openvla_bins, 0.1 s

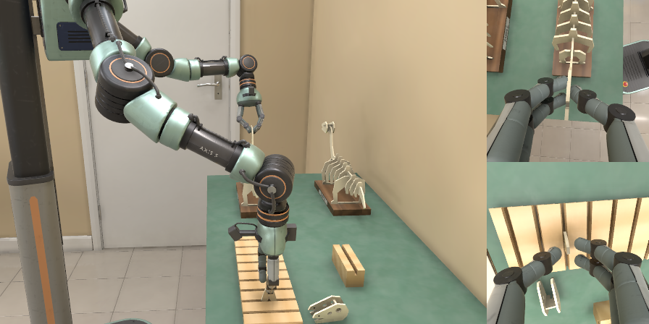R 53 241 905, -2 90 43, -6 -43 90, 15, tips 0 -16 146, 12 16 147, -12 16 146. L 31 -117 1576, 9 98 -20, -99 8 -7, 0, tips 0 9 144, 12 -7 146, -12 -7 146. Base. Camera 568, 1 -95 -30

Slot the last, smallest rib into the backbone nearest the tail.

128 132 130 128 128 128 31 128 128 128 128 128 128 128 128 128 128 128 128 128 128 128 0 128 128 128 128 128 128 128 128 128 128 128 128
